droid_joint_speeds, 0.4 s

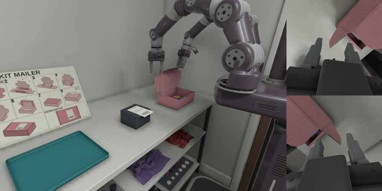R joints 20 23 27 77 18 52 -84, 502 -295 236, 11 21 -97, 80 -60 -4, 52. L joints -16 26 29 69 15 48 -54, 523 8 236, 8 -23 -97, -87 -49 4, 52. Torso joints 730. Base. Camera -2 849 423, 56 -76 -34, -80 -60 4

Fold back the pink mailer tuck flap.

[0.01, 0.03, 0.05, 0.02, 0.02, -0.08, -0.05, 0.44, -0.02, 0.03, 0.04, 0.01, 0.02, -0.09, -0.01, 0.45, 0.000, 0.000, 0.000, 0.000]
